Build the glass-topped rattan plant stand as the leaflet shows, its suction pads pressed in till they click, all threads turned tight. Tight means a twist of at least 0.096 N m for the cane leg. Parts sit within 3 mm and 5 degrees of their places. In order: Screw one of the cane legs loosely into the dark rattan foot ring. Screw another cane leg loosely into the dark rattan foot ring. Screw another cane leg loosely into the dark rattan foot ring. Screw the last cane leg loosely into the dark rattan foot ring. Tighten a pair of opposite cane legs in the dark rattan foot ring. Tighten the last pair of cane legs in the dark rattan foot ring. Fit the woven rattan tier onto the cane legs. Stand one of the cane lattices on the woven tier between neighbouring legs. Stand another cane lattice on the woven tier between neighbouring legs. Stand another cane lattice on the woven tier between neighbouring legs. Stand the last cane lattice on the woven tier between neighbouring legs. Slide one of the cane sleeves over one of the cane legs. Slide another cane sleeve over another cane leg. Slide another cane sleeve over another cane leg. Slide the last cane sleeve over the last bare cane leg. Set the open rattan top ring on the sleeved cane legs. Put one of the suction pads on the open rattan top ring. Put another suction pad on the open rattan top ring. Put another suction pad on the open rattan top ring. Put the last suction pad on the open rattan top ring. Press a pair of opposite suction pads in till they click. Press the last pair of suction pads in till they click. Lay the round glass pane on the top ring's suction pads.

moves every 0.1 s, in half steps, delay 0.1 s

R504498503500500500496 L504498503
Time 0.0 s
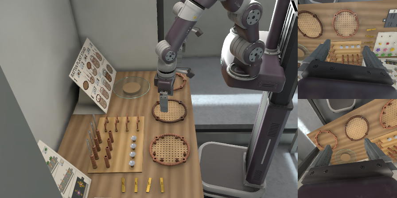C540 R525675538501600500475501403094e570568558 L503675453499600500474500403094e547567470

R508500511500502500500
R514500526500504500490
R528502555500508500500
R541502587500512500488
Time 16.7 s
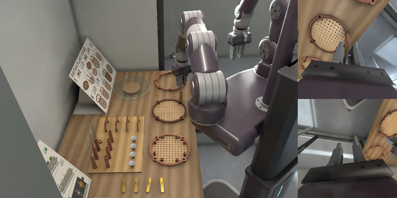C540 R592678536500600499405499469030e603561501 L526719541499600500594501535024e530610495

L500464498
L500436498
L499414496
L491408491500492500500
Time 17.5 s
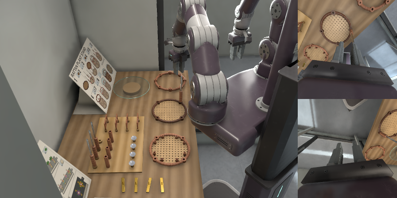C540 R592678536500600499405499469030e603561501 L520696537499600501583500556024e528592486

L405492420500394500500
L402494418500390500500
L402494418500390500500
L402494416498388500500
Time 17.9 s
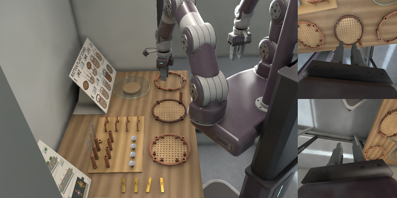C540 R592678536500600499405499469030e603561501 L498694520500600501514499599024e514584476

L404494416498390502500
L402494418498388502500
L402494418498388502500
L402494416498388500500
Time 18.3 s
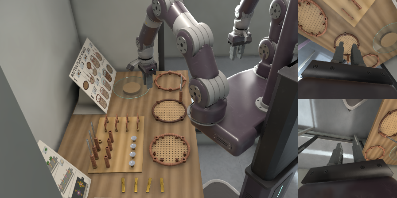C540 R592678536500600499405499469030e603561501 L480693505500600501447499585024e506582469

L402494416498390502500
L400494416498388502500
L402494416498390502500
L402494418498388502500
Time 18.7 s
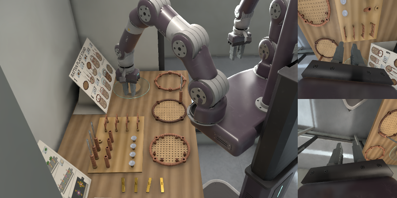C540 R592678536500600499405499469030e603561501 L459692489500600501402500522024e494582460

L404494418498390502500
L402494418500388502500
L402494416500388502500
L405494420498392502500
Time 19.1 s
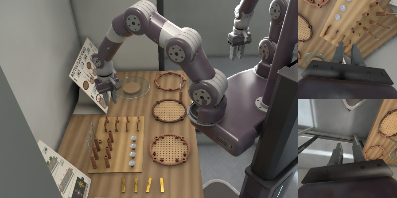C540 R592678536500600499405499469030e603561501 L439691473500600501415500447024e484584450

L412500426498400502500
L430520441500420502500
L452538456500442502500
L473544476500468502500
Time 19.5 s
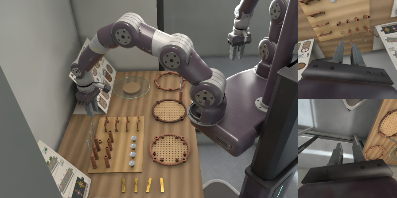C540 R592678536500600499405499469030e603561501 L422693459500600500464500407024e474591442

L489538490
L500524498
hold
hold
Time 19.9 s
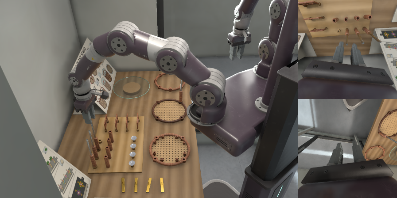C540 R592678536500600499405500469030e603561501 L420700457499600500473500404024e470597441

hold
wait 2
L502498500
L504498501
hold
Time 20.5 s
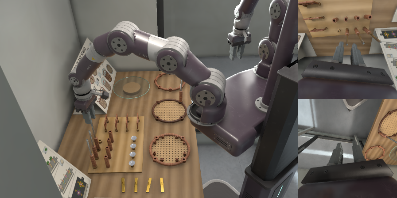C540 R592678536500600499405500469030e603561501 L420700458499600500473500404024e470597441

hold
L502496500
hold
L502504500500498500500
L502518498
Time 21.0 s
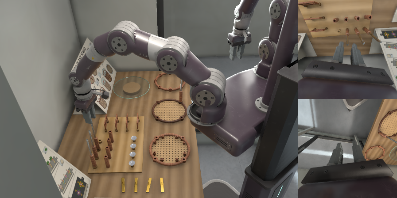C540 R592678536500600499405500469030e603561501 L420700458499600500473500404024e470597442

L502534498
L502546500
L502554500
L500554500500500500500
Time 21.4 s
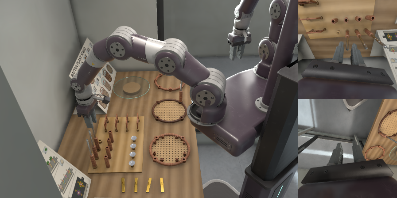C540 R592678536500600499405500469030e603561501 L420708458499600500474500404024e468601442

L500546498
L500532500
L502520498
hold
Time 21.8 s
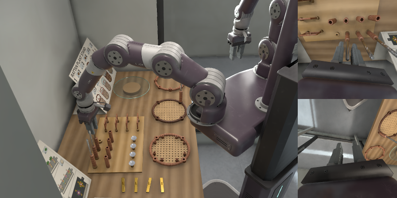C540 R592678536500600499405500469030e603561501 L420718458500600500474500404024e465610443

L502500500500500502476
L502496500
hold
hold
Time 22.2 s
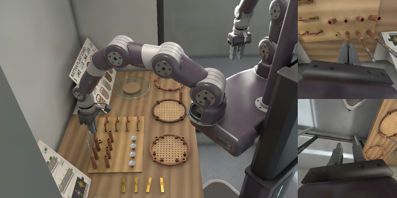C540 R592678536500600499405500469030e603561501 L420718458499600500474500404007e465610443

L502490498
L502474498
L504450501
L506424501
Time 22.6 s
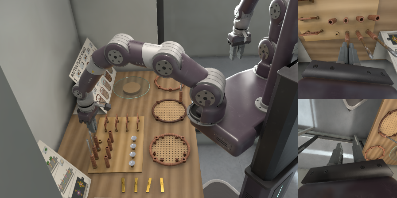C540 R592678536500600499405500469030e603561501 L420715458499600500474500404007e466608443

L517408507500494500500
L534404515500486498500
L560418528500474498500
L587448542500462498500
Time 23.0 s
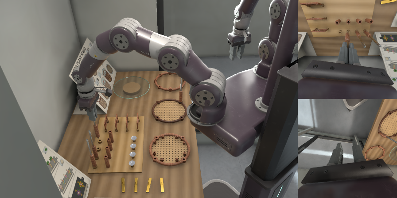C540 R592678536500600499405500469030e603561501 L424697460499600500480500402007e472595442

L607480551500452498500
L617506557500446498500
L621520557500444498500
L625526558500444498500
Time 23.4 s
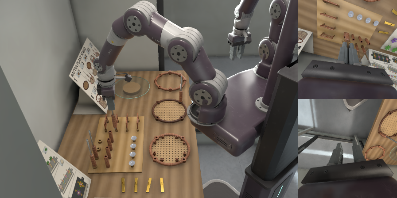C540 R592678536500600499405500469030e603561501 L446694470499600500515500401007e484584448

L623526556500444498500
L623524556500444498500
Re500500498 L623526558502444498500e550498556
L623526558502444498500
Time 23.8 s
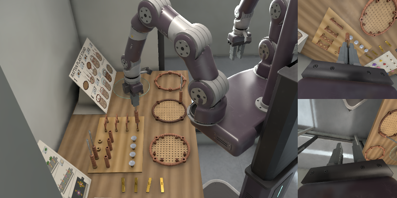C540 R592678536500600499405500469030e603561501 L474700484499600500556501417007e497582460

L623526558502444498500
L623526558502444498500
L625526556502442498500
L623524556502444498500
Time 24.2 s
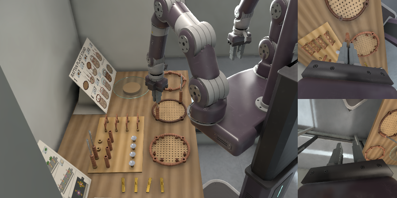C540 R592678536500600499405500469030e603561501 L499706496499600500584501446007e511584472

L615524554502448498500
L604522549500452498500
L585518538500460498500
L559512525502474498500
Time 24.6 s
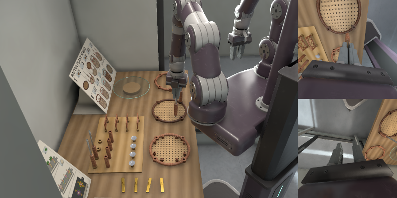C540 R592678536500600499405500469030e603561501 L519710505499600500597501475007e523588479

L532506513502484498500
L514502504
hold
hold
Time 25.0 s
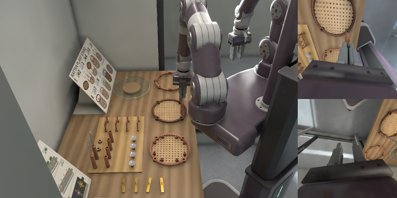C540 R592678536500600499405499469030e603561501 L525712508500600501599500484007e528590481

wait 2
L501498496
L499498496
L499498496
hold
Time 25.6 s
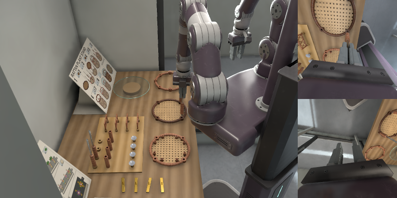C540 R592678536500600499405499469030e603561501 L524712508500600501599500484007e528590481

hold
L502508502
L501520504
L501524504
L500524500
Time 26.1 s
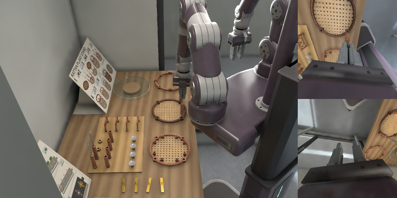C540 R592678536500600499405499469030e603561501 L525714508500600500599500484007e528592482

L500522498
L501520496
L500510498
hold
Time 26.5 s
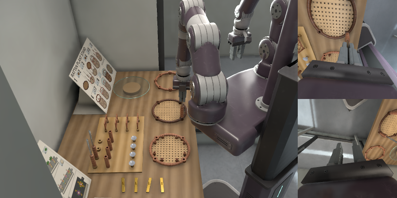C540 R592678536500600499405499469030e603561501 L525719509500600501599500484007e528596485

hold
hold
L500504498500530500500
L500504498500562500500
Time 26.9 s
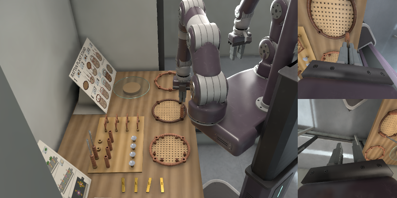C540 R592678536500600499405499469030e603561501 L525719509500600501597500477007e528596485

L500504498500590500500
L500504498500608500500
L500504498500620500500
L500504498498622500500
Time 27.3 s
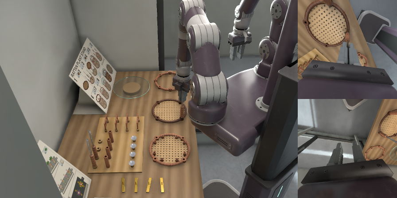C540 R592678536500600499405499469030e603561501 L525719509500600501558501418007e528596485

L500504498498622500500
L500504498500622500500
L500504498500620500500
L500504498498624500500
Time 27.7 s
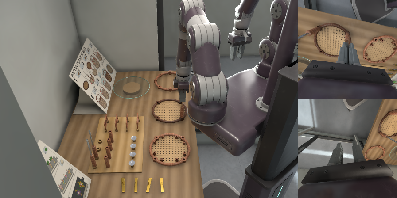C540 R592678536500600499405499469030e603561501 L525719509500600501486501401007e528596485

L500504498498624500500
L499504496500622500500
L499504496500620500500
L498504498500622500500
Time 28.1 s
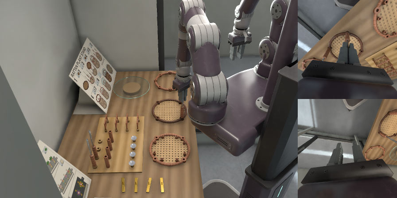C540 R592678536500600499405499469030e603561501 L525719509500600501415501447007e528596485

L498504498498622500500
L499504496500620500500
L499504496500622500500
L498504498500622500500
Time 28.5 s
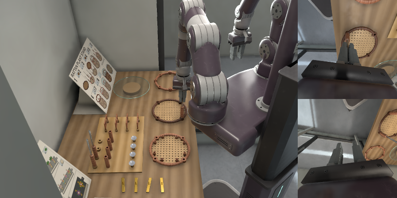C540 R592678536500600499405499469030e603561501 L525719509500600501409500541007e528596485

L499504496500622500500
L498504498500620500500
L498504498500622500500
Re500500498 L498504498500622500500e500502510
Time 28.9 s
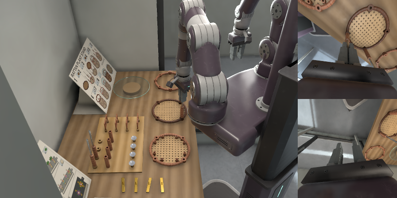C540 R592678536500600499405499469030e603561501 L525719509500600501462499592007e528596485

L498504498500622500500
L498504498500622500500
L498504498500622500500
L500504498500618500500
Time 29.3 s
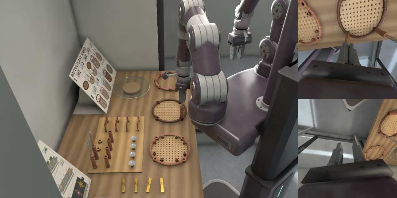C540 R592678536500600499405499469030e603562501 L525719509500600501546499589007e527596486

L500504498500602500500
L500504498500580500517
L500504498500548500500
hold
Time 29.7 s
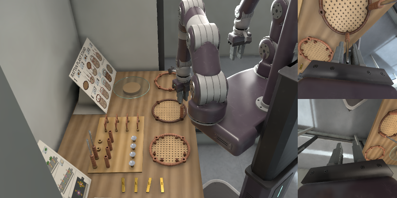C540 R592678536500600499405499469030e603562501 L525720509500600500591500541024e528596486

hold
L498496498
L498482498
L500464498
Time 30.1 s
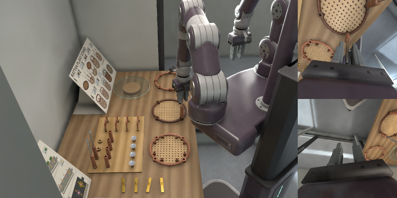C540 R592678536500600499405499469030e603562501 L525719509500600500592500538024e528596486

L500436498
L501416496
L499400496
L497398495498496500500
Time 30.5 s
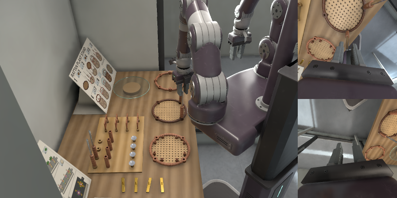C540 R592678536500600499405499469030e603562501 L525705509500600501592500539024e528587480

L485398490498484500500
L473404480498468500500
L449424466500442500500
L427452452498418500500
